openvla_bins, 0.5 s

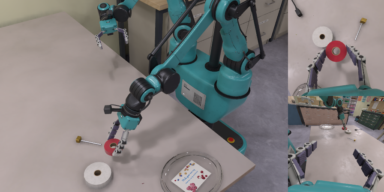R -146 -247 1417, 26 81 -53, -97 23 -11, 116. L -112 180 1088, -42 78 47, -32 -61 73, 70. Camera 1669, 0 -77 -64

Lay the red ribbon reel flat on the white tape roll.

128 128 128 128 128 128 255 125 134 123 128 127 128 132
